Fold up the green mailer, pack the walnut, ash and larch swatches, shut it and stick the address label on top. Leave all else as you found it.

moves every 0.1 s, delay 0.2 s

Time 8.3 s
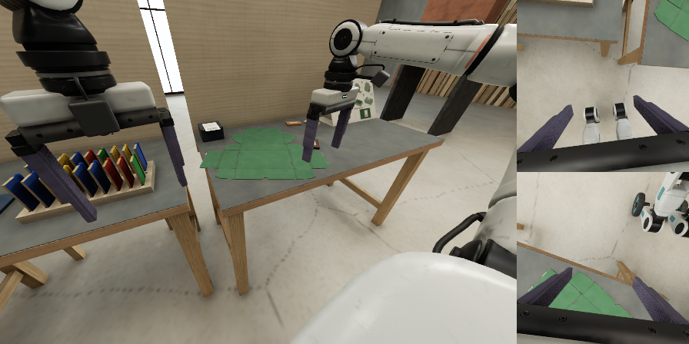C535 R546564363500600500420500439128e598506310 L448554304500600500579500561128e415499238 E463535

hold
B500500498
B500500492
B500500484
B500500476
R501500500 B500500469
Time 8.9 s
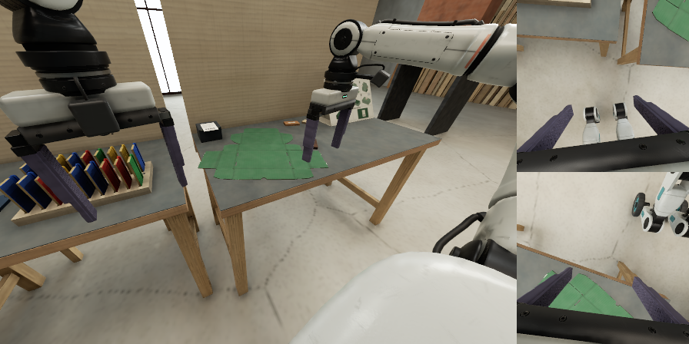C535 R546564363500600500420500439128e598506310 L448554304500600500579500561128e415499238 E463535

L501500500 B500500462
B500500455
R501500500 B500500448
B500500442
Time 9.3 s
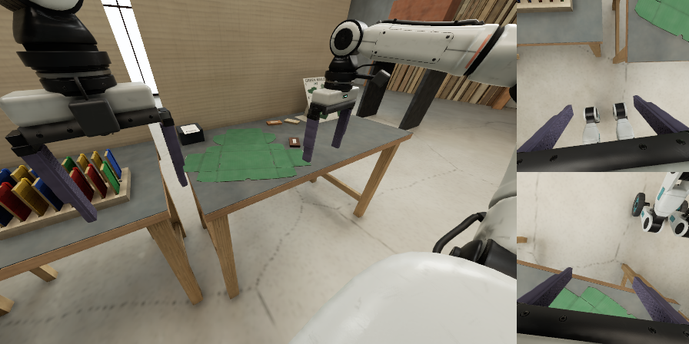C535 R546564363500600500420500439128e598506310 L448554304500600500579500561128e415499238 E463535

L500500501 B499500437
B499500432
R501500499 L501500500 B500500427
B500500424
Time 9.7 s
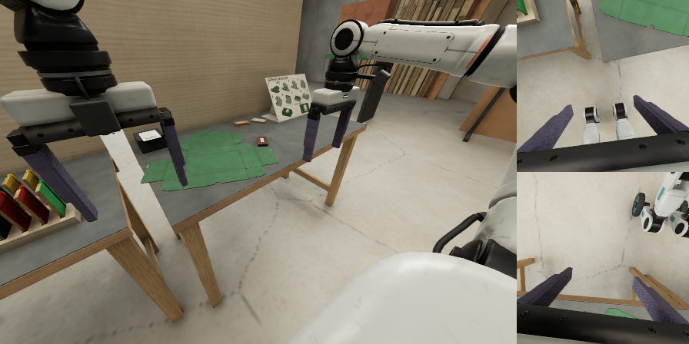C535 R546564363500600500420500439128e599506310 L448554304500600500579500561128e415499238 E463535

B500500421
B500500419
B500500418
B499500417
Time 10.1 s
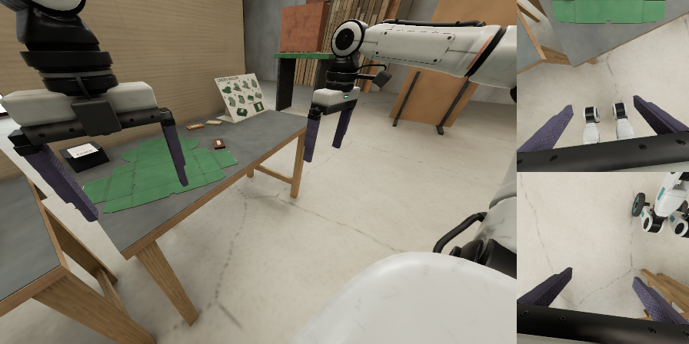C535 R546564363500600500420500439128e599507310 L449554304500600500579500561128e416499238 E463535

B499500417
B500500418
B500500420
B500500422
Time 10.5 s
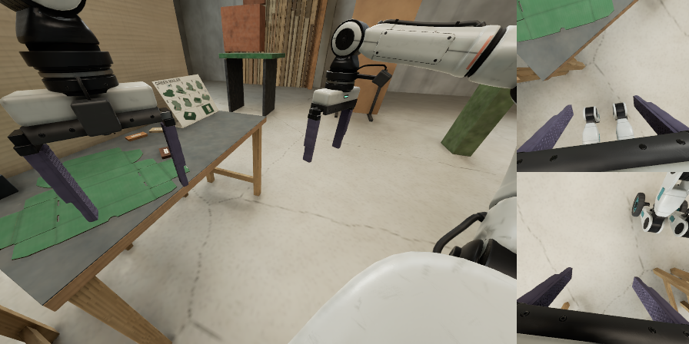C535 R546564363500600500420500439128e599507310 L449554304500600500579500561128e415499238 E463535

B500500425
B500500429
B500500433
B499500438
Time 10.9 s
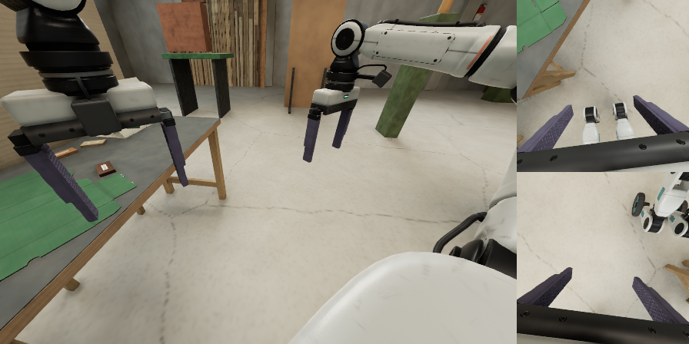C535 R546564363500600500420500439128e599507310 L449554304500600500579500561128e416499238 E463535

B499500444
R499500500 B500500451
L499500500 B500500457
B500500464
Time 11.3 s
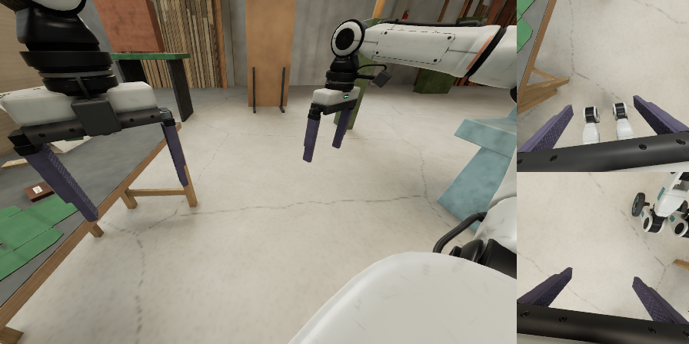C535 R546564363500600500421500439128e599507310 L449554304500600500579500561128e415499238 E463535

B500500471
B500500479
R499500500 B500500486
R498500500 L499500499
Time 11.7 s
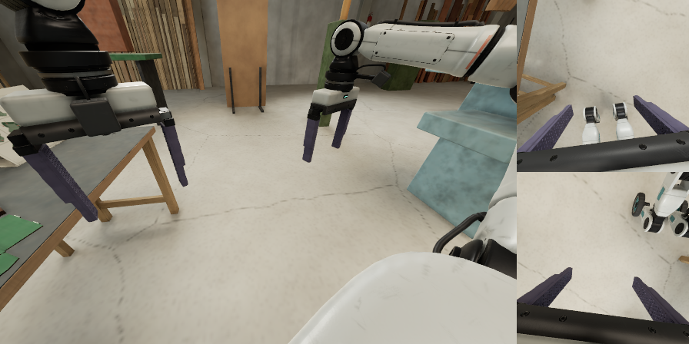C535 R546564363500600500420500439128e599506310 L448554304500600500579500561128e415499238 E463535

B505500499
B514500501
B525500500
B535500499
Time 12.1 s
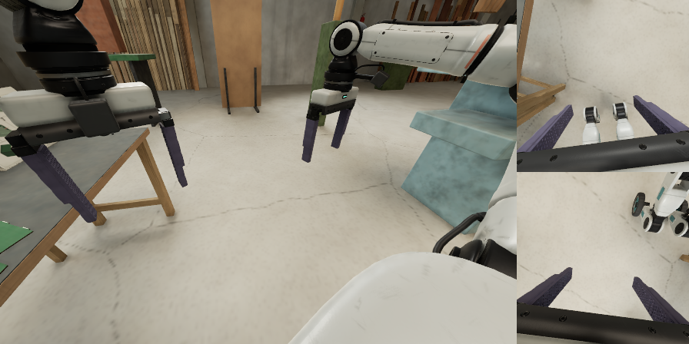C535 R546563363500600500420500439128e598506311 L448554304500600500579500561128e415499238 E463535

R500500501 B544500499
B552500500
B559500500
B563500499
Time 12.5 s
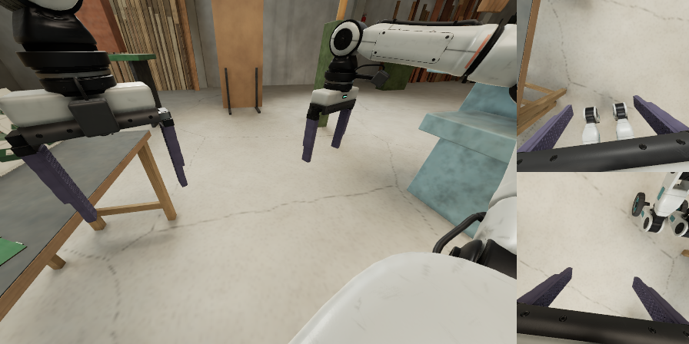C535 R546563363500600500421500439128e598506310 L448554304500600500579500561128e415499238 E463535

B566500499
B567500499
B566500500
B563500500
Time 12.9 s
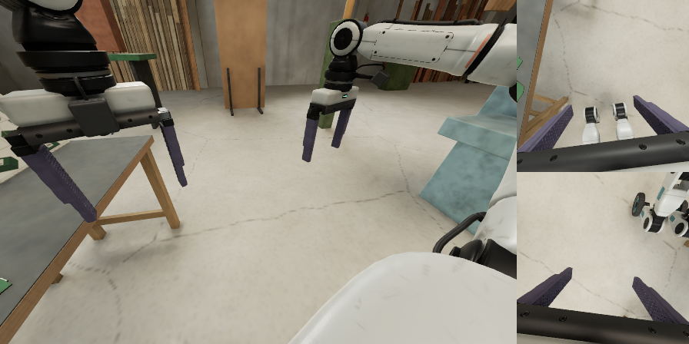C535 R546563363500600500421500439128e598506310 L448554304500600500579500561128e415499238 E463535

B559500500
B553500499
B546500499
B537500500
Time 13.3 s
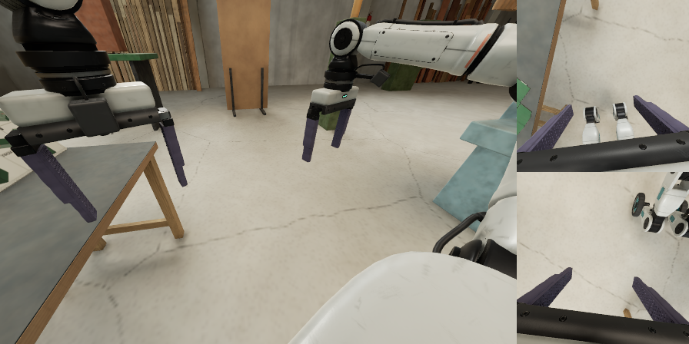C535 R546564363500600500420500439128e598506310 L448554304500600500579500561128e415499238 E463535

B527500500
B517500500
hold
B501500504
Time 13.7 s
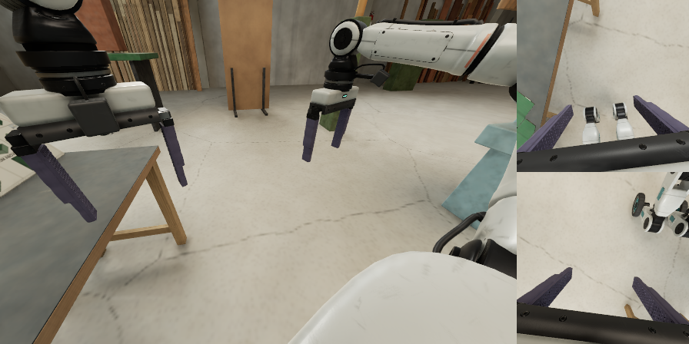C535 R546564363500600500420500439128e598506310 L448554304500600500579500561128e415499238 E463535

B499500512
B500500522
R499501500 B500500531
R499500500 L499500500 B501500539
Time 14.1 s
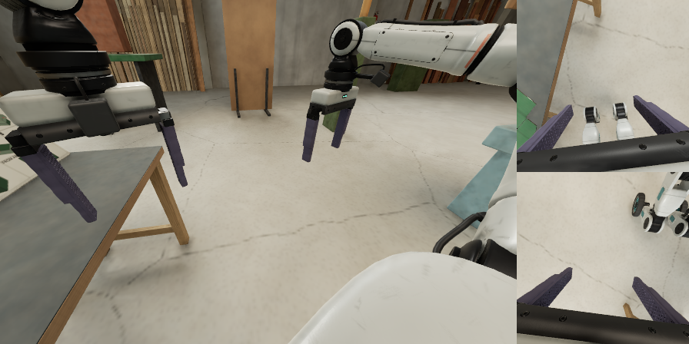C535 R546564363500600500420500439128e598506310 L448554304500600500579500561128e415499238 E463535

R499500500 B501500547
L499500500 B500500554
R499500500 B500500560
B500500566
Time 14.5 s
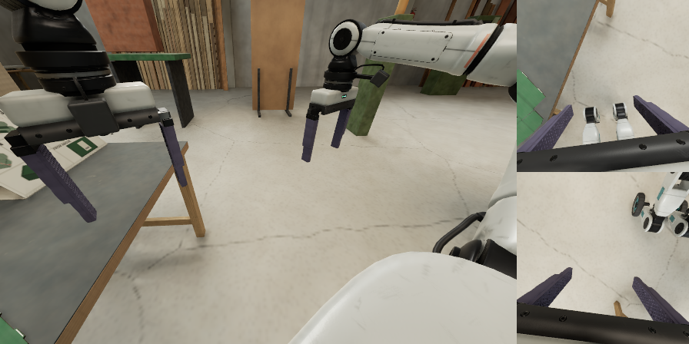C535 R546564363500600500421500439128e598506310 L448554304500600500579500561128e415499238 E463535

B500500571
L499500499 B500500576
B500500579
R499500500 B500500580
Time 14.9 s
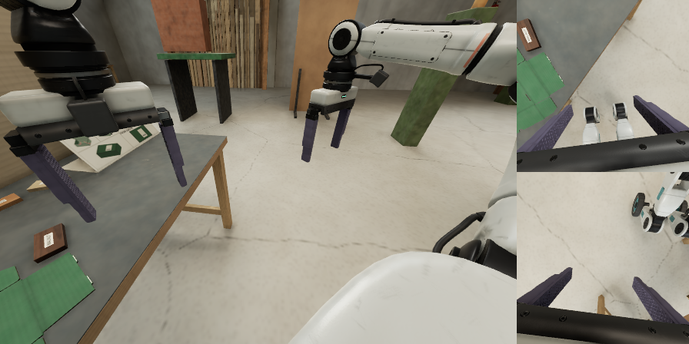C535 R545564363500600500420500439128e598506310 L448554304500600500579500561128e415499238 E463535

B500500581
B500500581
B500500580
B500500578
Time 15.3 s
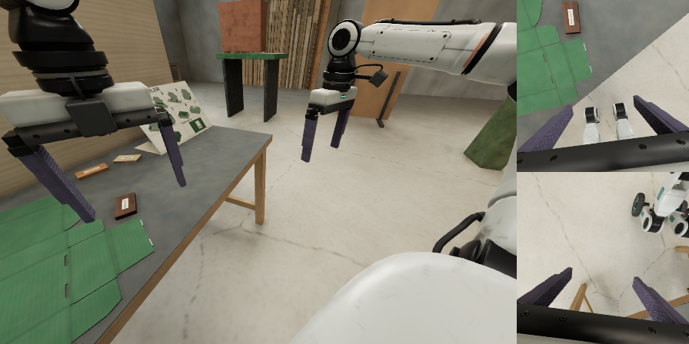C535 R545564363500600500420500439128e598505310 L448554304500600500579500561128e415499237 E463535

B500500576
B500500572
B500500567
B500500561
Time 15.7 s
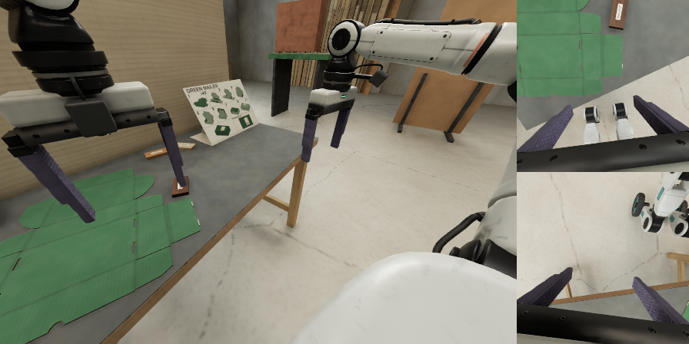C535 R545564363500600500421500439128e598505310 L448554304500600500579500561128e415499237 E463535

R501500500 L501500500 B500500554
B500500547
B500500539
B500500531
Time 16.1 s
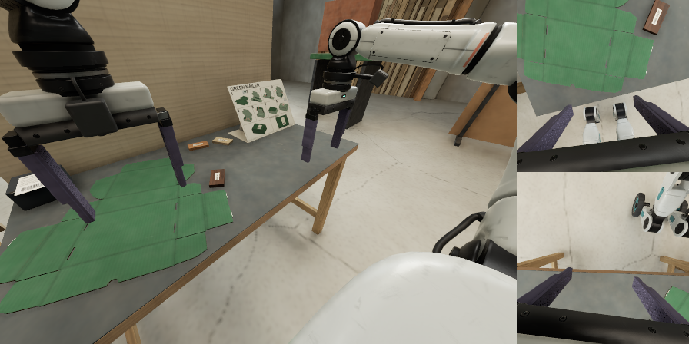C535 R545564363500600500420500439128e598506310 L448554304500600500579500561128e415499238 E463535

R501500500 L500500501 B500500523
L501500501 B500500514
R501500500
R501500500
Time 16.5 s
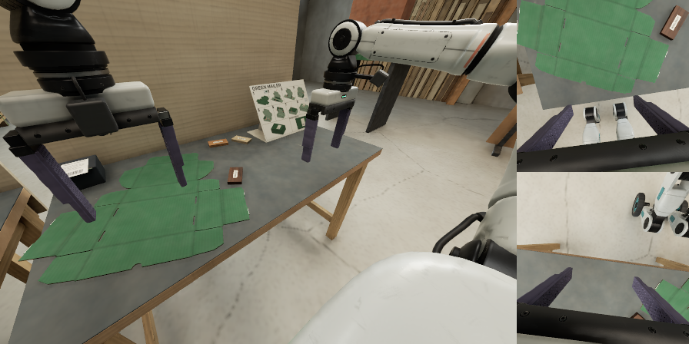C535 R546564363500600500421500439128e598506310 L448554304500600500579500561128e415499238 E463535

hold
hold
hold
E510503
E536509
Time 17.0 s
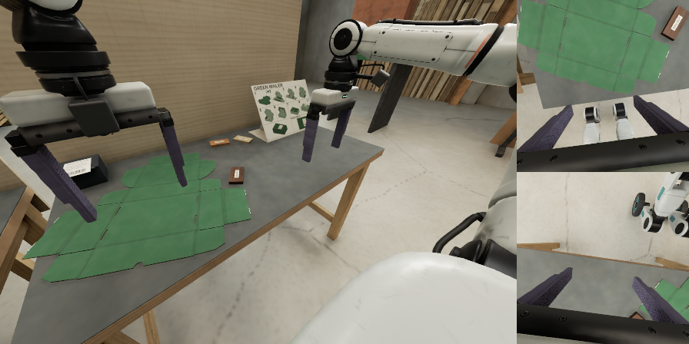C535 R546564363500600500421500439128e598506310 L448554304500600500579500561128e415499238 E463535

E569517
E598524
E611527
E605526
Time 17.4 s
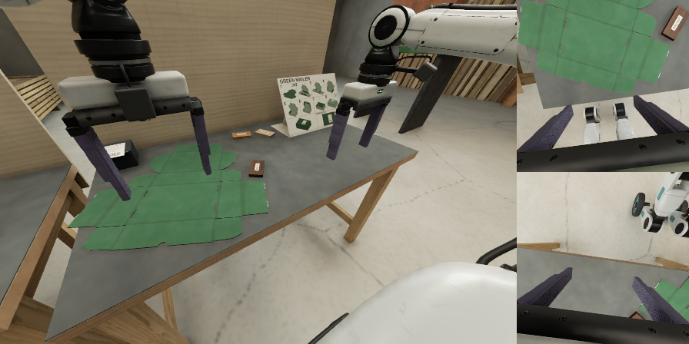C539 R576562349500600500409500459128e615505285 L468553314500600500591500541128e420497258 E477538

E579519
hold
hold
hold
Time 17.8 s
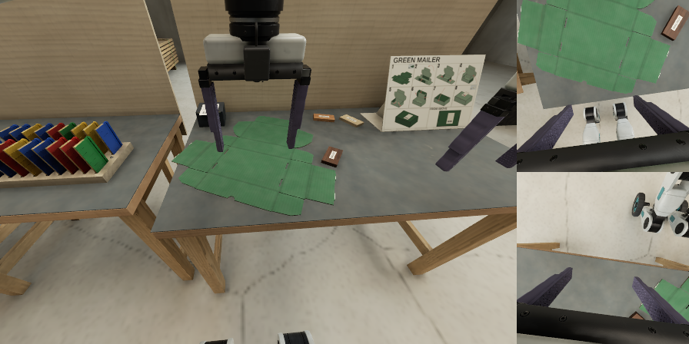C544 R616560313500600500400500496128e628503240 L502551321500600500600500504128e437495286 E498544

hold
hold
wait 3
L500500502501500499500
L501501507502499499500
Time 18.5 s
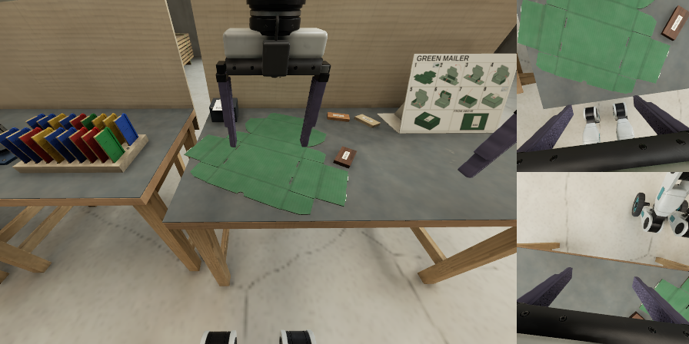C544 R618560311500600500400500498128e628503237 L504551321500600500600500502128e438495287 E500544

L502502512503499498500
L503503517505498497500
L502502522507498496500
L502502527508498495500e494501500
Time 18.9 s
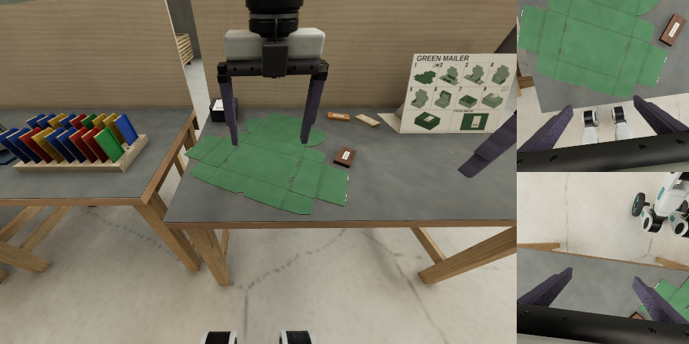C544 R618560311500600500400500498128e628503237 L505551326503600505600497504128e437496288 E500544

L503502533509497494500e494501500
L502501539511497493500e493502501
L501499543513498493500e491503501
L499497548515498493500e490504501
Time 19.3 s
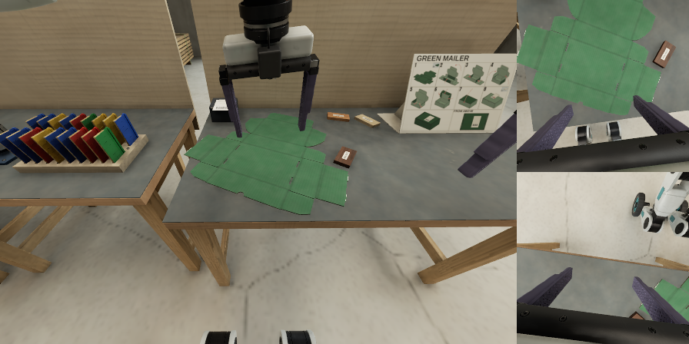C544 R618560311500600500400500498128e628502237 L506552340511598518599488506128e435497288 E500544

L497494551517498493500e489504501
L494492554518498493500e488505501
L492488557520499493500e487505501
L490485558522500493500e487504501
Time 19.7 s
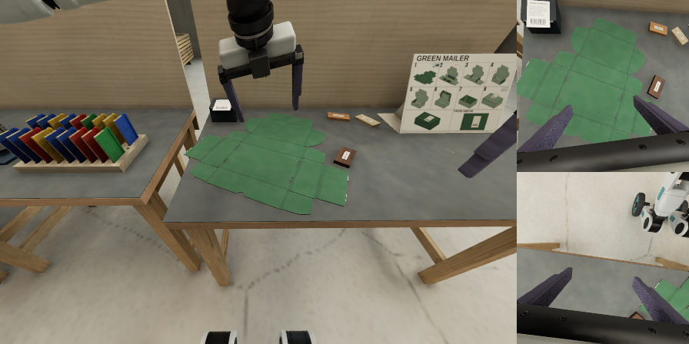C544 R618560311500600500400500498128e628503237 L504550362520589541597476505128e431499289 E500544

L487482557523501494500e486506502
L484479556524503496500e485507501
L483475553525504497500e486507501
L482473549525505498500e485507500
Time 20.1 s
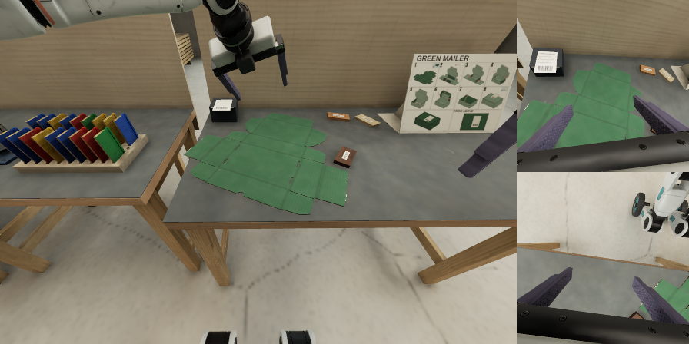C544 R618560311500600500400500498128e628503237 L498543387527569567595469493128e425502290 E500544

L481472543525507499500e484508500
L482472536526509502500e484508500
L487473529528512505500e486509500
L495475520529515510500e488510501
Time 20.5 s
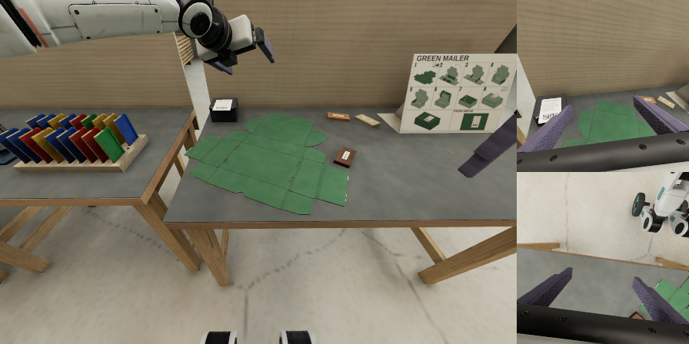C544 R618560311500600500400500498128e628503237 L490531405536540584593475472128e419505290 E500544

L504480510530518516500e491511502
L514486500530521520500
L523494491529522523500
L528498485528521524500
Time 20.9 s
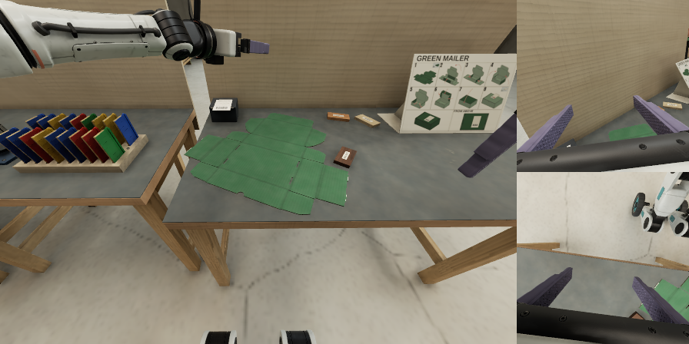C544 R618560311500600500400500498128e628503237 L492523410554513583582514445128e415509291 E500544

L530502481526519524500e500515505
L528504479525517524500e499516505
L523507481525515524500e500515505
L518508483525514523500e500514504
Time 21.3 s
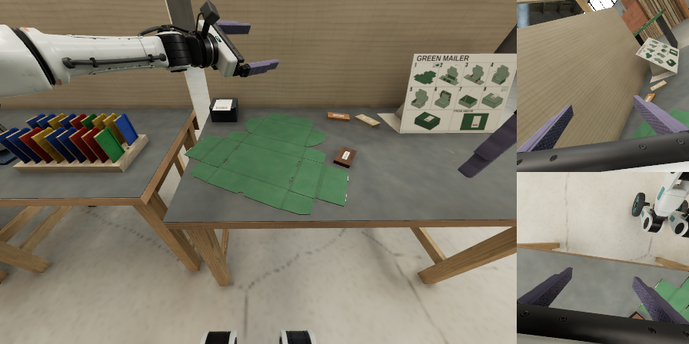C544 R618560311500600500400500498128e628503237 L504523403573506568550563440128e415515293 E500544

L514510485524513522500e500513503
L510513487524512522500e500513503
L506517489523511523500e500512503
L502521491522510523500e499512502
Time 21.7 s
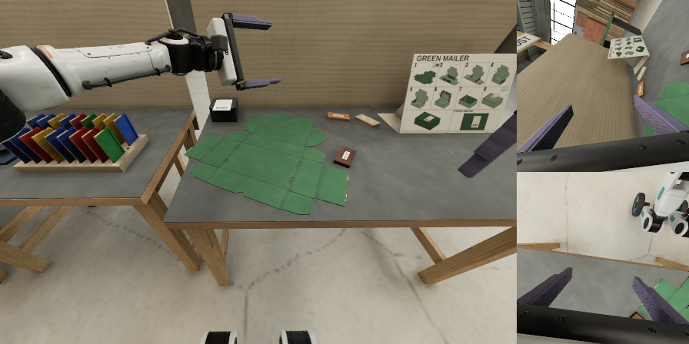C544 R618560311500600500400500498128e628502237 L511528396583511555512592463128e416520294 E500544

L498524494521509523500e500512503
L494526498520508523500e500512502
L490527501519507523500e500511502
L487528503517506523500e500511502
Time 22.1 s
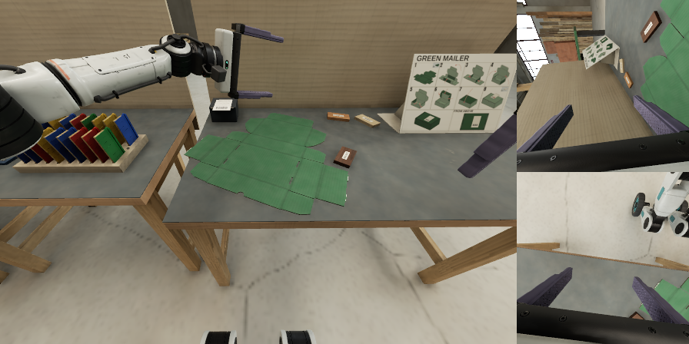C544 R618560311500600500400500498128e628503237 L510538393584524549475597495128e415525295 E500544

L484529506516505523500e501511503
L480528508515505523500e501510502
L477528509513504522500e500510501
L475527510512503521500e500509502
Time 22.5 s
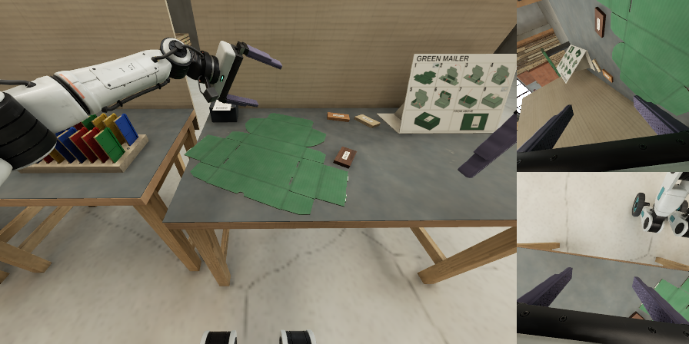C544 R618560311500600500400500498128e628503237 L503550395577540550444580521128e415531296 E500544

L473525511511502521500e499509501
L472523512510502520500e499508499
L471522512508501519500e501508501
L470521511507501519500e500508500
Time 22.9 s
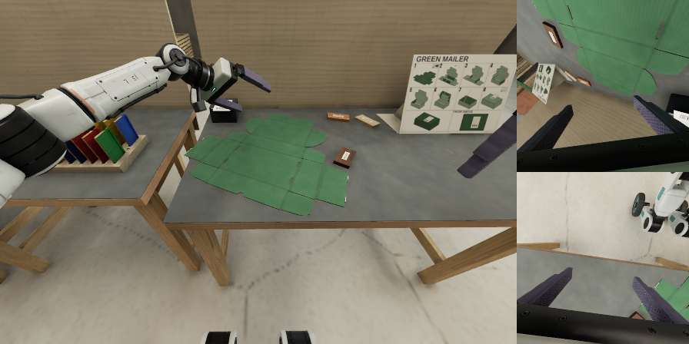C544 R618560311500600500400500498128e628503237 L492561400564554555424555535128e415535296 E500544

Re500500501 L471517510507500517500e500506500
L471517510505500516500e500507500
L473515509504500515500e500506501
Re500500500 L474513508504499514500e500505500
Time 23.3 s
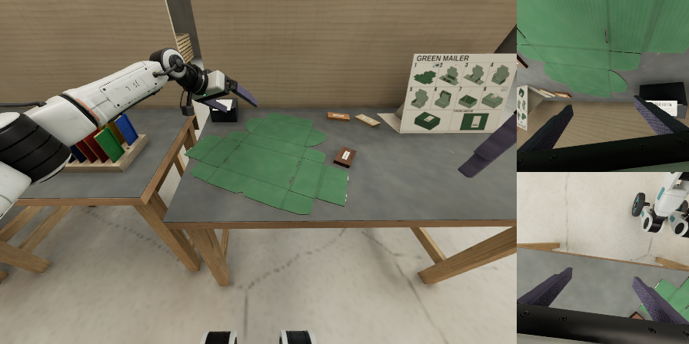C544 R618560311500600500400500498128e628503237 L479569404549564560413529540128e415538296 E500544

L476510507503499512500e500505499
L478509506502499510500e500505499
L481508505502499509500e500504500
L484506504502500508500e499504499
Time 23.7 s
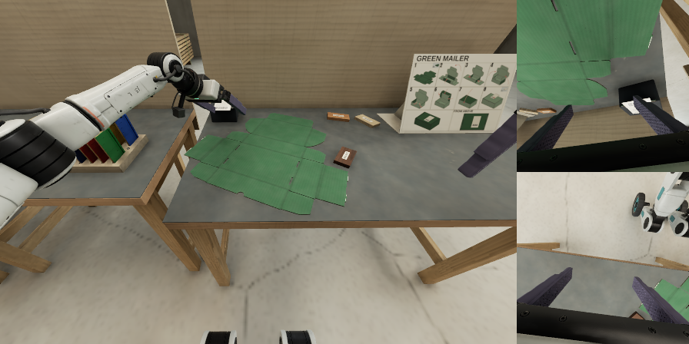C544 R618560311500600500400500498128e628503237 L468574407536569563409511540128e415540296 E500544

L487504503501500506500
L490504502501499504500
L494502501501499503500
hold
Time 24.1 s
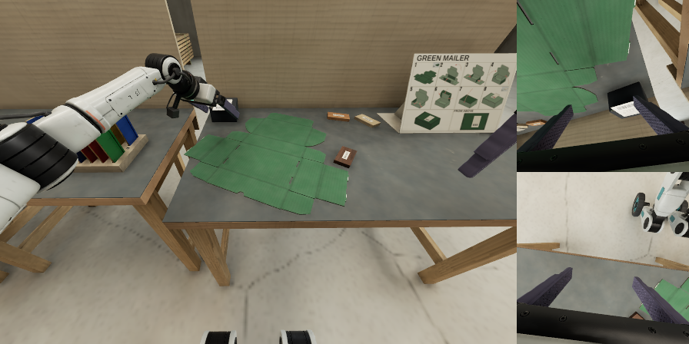C544 R618560311500600500400500498128e628503237 L462576409529570565408501540128e415541296 E500544

hold
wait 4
R502501503502500500500
R503502506504500499500
R505503509505501498500e501501496
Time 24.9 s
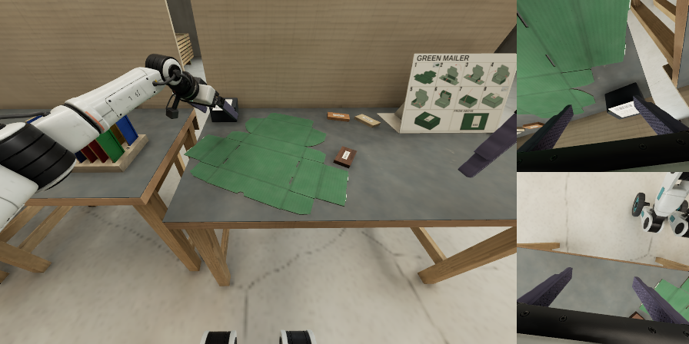C544 R618560311500600500400500498128e628503237 L461576409528571565408500539128e414541296 E500544

R506503512507501498500e501500495
R507503516510501498500e503503493
R508504519512501497500e504506492
R508503522513500497500e504507492
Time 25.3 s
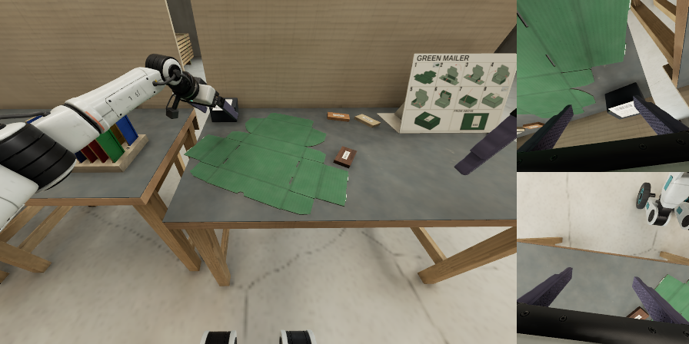C544 R620561315502600510400502500128e629504235 L461576409528571565408500539128e414541296 E500544

R507501526515499497500e505509492 L499500501
R507499529517499497500e505509491
R504497531519498497500e505510491
R501493533521497497500e506513489
